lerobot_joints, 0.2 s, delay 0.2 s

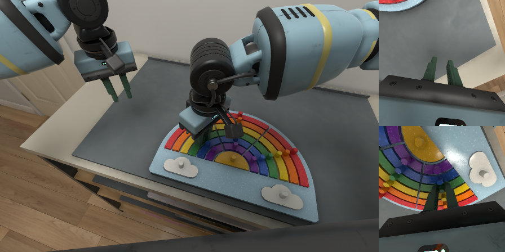R joints 132 23 -106 110 -82 76 45, 439 -61 47, 1 1 -100, -63 78 0, 18. L joints 118 29 -79 90 90 -101 -102, 546 140 115, 1 -1 -100, -30 95 -1, 24. Torso joints 387. Base. Head -5 53. Camera 196 -6 422, 60 -5 -79, -9 -100 0
{"right_j1.pos": 132.2, "right_j2.pos": 23.3, "right_j3.pos": -105.9, "right_j4.pos": 110.3, "right_j5.pos": -81.9, "right_j6.pos": 75.7, "right_j7.pos": 45.3, "right_grip.pos": 16, "left_j1.pos": 118.3, "left_j2.pos": 29.5, "left_j3.pos": -78.7, "left_j4.pos": 90.3, "left_j5.pos": 90.0, "left_j6.pos": -100.6, "left_j7.pos": -101.8, "left_grip.pos": 22, "t1.pos": 386.7, "forward.pos": 0.0, "left.pos": 0.0, "turn_left.pos": 0.0, "pan.pos": -4.9, "tilt.pos": 52.6}

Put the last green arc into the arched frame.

{"right_j1.pos": 132.7, "right_j2.pos": 23.4, "right_j3.pos": -105.4, "right_j4.pos": 110.3, "right_j5.pos": -81.2, "right_j6.pos": 76.2, "right_j7.pos": 45.2, "right_grip.pos": 22, "left_j1.pos": 118.3, "left_j2.pos": 29.5, "left_j3.pos": -78.7, "left_j4.pos": 90.3, "left_j5.pos": 90.0, "left_j6.pos": -100.6, "left_j7.pos": -101.8, "left_grip.pos": 22, "t1.pos": 386.7, "forward.pos": 0.0, "left.pos": 0.0, "turn_left.pos": 0.0, "pan.pos": -4.9, "tilt.pos": 52.6}
